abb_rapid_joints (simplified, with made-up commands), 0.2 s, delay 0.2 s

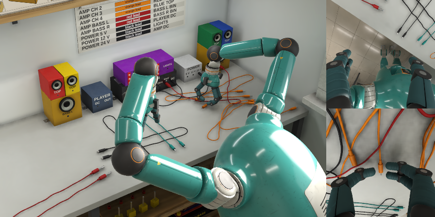R joints 63 128 -40 115 128 -69 -155, 398 -421 20, 4 17 -98, -98 21 0, 20, tips 0 -19 129, 12 18 131, -12 18 131. L joints 157 74 -73 105 -47 113 -14, 372 167 258, 0 0 -100, 0 -100 0, 126, tips 0 75 145, 12 -74 147, -12 -74 147. Torso joints 325. Base. Camera -269 1308 1231, 38 -74 -56, -89 -46 2
T_ROB_R: MoveAbsJ [63.4,128.3,-40.2,114.5,128.2,-69.3,-155.0], v10, fine, tool0;
T_ROB_R: g_MoveTo 20.2;
T_ROB_R: Set_thumb [0.0,-19.2,129.4];
T_ROB_R: Set_index [11.5,17.9,130.9];
T_ROB_R: Set_middle [-11.5,18.4,130.6];
T_ROB_L: MoveAbsJ [156.9,74.3,-73.0,105.2,-46.6,112.9,-14.0], v10, fine, tool0;
T_ROB_L: g_MoveTo 126.1;
T_ROB_L: Set_thumb [0.0,75.1,145.4];
T_ROB_L: Set_index [11.5,-74.0,146.6];
T_ROB_L: Set_middle [-11.5,-74.0,146.6];
Set_torso [324.6];
Set_base [0.0,0.0,0.0];

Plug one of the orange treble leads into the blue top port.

T_ROB_R: MoveAbsJ [62.3,127.2,-42.0,115.4,126.5,-66.4,-154.6], v40, fine, tool0;
T_ROB_R: g_MoveTo 20.7;
T_ROB_R: Set_thumb [0.0,-19.5,129.7];
T_ROB_R: Set_index [11.5,18.3,130.8];
T_ROB_R: Set_middle [-11.5,18.8,130.3];
T_ROB_L: MoveAbsJ [156.9,74.2,-73.0,105.1,-46.6,112.9,-14.0], v10, fine, tool0;
Set_base [0.1,-0.2,0.0];
